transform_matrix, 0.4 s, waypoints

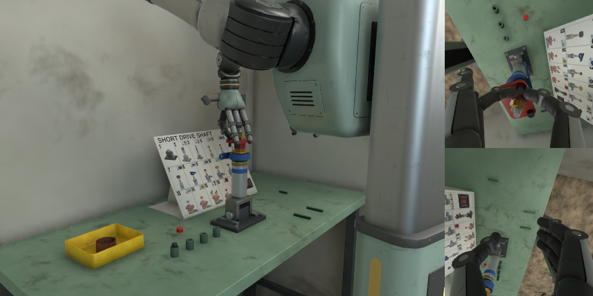R 457 -309 279, 0 0 -100, -85 -53 0, 63, tips 0 -41 144, 23 40 146, 0 40 146, -23 39 147. L 454 25 282, -2 -1 -100, 99 -10 -2, 10, tips 0 16 129, 23 -83 144, 0 -12 131, -23 -80 145. Base. Camera -437 635 423, 83 -54 -16, -55 -84 0
right matrix: 0.526 -0.851 0.003 0.457 -0.851 -0.526 0.002 -0.309 0.000 -0.004 -1.000 0.279; gripper: 0.063; thumb: 0.000 -0.041 0.144; index: 0.023 0.040 0.146; middle: 0.000 0.040 0.146; ring: -0.023 0.039 0.147
left matrix: 0.103 0.994 -0.024 0.454 0.995 -0.104 -0.007 0.025 -0.010 -0.024 -1.000 0.282; gripper: 0.010; thumb: 0.000 0.016 0.129; index: 0.023 -0.083 0.144; middle: 0.000 -0.012 0.131; ring: -0.023 -0.080 0.145
base: 0.000 0.000 0.000

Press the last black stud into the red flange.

right matrix: 0.525 -0.851 0.003 0.457 -0.851 -0.525 0.002 -0.309 0.000 -0.003 -1.000 0.279; gripper: 0.064; thumb: 0.000 -0.042 0.145; ring: -0.023 0.040 0.147
left matrix: 0.103 0.994 -0.024 0.454 0.995 -0.103 -0.007 0.025 -0.009 -0.023 -1.000 0.282; gripper: 0.019; thumb: 0.000 0.020 0.129; index: 0.023 -0.095 0.136; middle: 0.000 -0.017 0.131; ring: -0.023 -0.091 0.138
